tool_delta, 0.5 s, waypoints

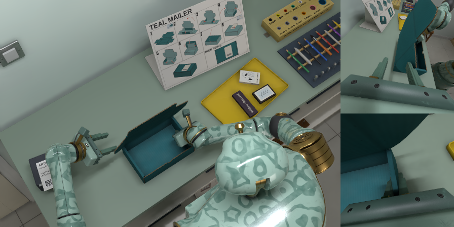R 28 1547 714, -32 82 47, 83 0 56, 9. L -225 1397 605, 67 56 48, 56 4 -83, 50. Base. Camera 1570, -1 89 46, 100 1 0

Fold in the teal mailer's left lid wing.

R498501506498504500498 L536508553499501500496 B500500500
